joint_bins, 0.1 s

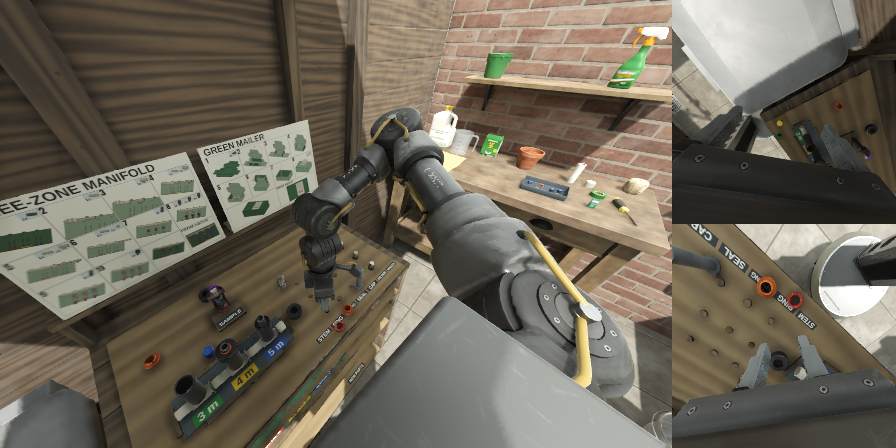R joints 103 37 -125 129 -62 -8 -62, 403 -260 133, 0 0 -100, -85 52 0, 40. L joints 141 46 -132 121 -71 27 -150, 441 353 346, 0 0 -100, 80 -60 0, 110. Torso joints 817. Base. Camera 115 -55 693, 58 -51 -64, -66 -75 0

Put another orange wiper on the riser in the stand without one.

121 141 129 128 127 121 110 93 128 128 128 128 128 128 128 255 128 128 128 128
